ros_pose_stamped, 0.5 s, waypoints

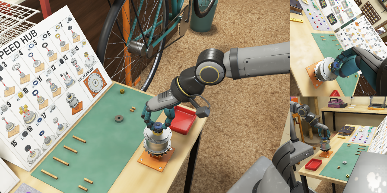R 374 138 127, 0 -1 -100, 78 63 0, 18, tips 13 24 104, 20 55 105, 5 55 105. Camera 14 538 722, 53 -51 -68, -69 -72 1
pose: {position: {x: 0.3738, y: 0.1384, z: 0.1268}, orientation: {x: 0.431, y: 0.902, z: -0.003, w: 0.001}}
gripper: {position: 0.0178}
thumb: {thumb_x: 0.0126, thumb_y: 0.0245, thumb_z: 0.1043}
index: {index_x: 0.0197, index_y: 0.0549, index_z: 0.1054}
middle: {middle_x: 0.0046, middle_y: 0.0548, middle_z: 0.1052}

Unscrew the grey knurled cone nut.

pose: {position: {x: 0.3741, y: 0.1387, z: 0.1277}, orientation: {x: -0.216, y: 0.976, z: -0.002, w: 0.000}}
gripper: {position: 0.0033}
thumb: {thumb_x: 0.0137, thumb_y: 0.0447, thumb_z: 0.0972}
index: {index_x: 0.0181, index_y: 0.0442, index_z: 0.1021}
middle: {middle_x: 0.0047, middle_y: 0.0452, middle_z: 0.1018}
